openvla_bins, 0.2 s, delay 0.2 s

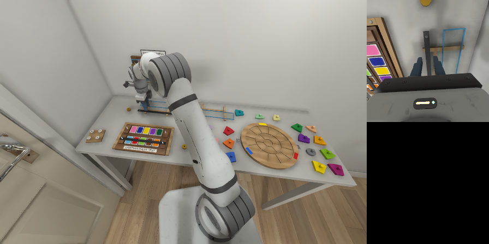R -223 -94 836, 0 65 76, 12 -75 65, 28. Base. Camera 1444, 0 -66 -75

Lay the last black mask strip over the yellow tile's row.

128 128 128 128 128 128 66 128 128 128
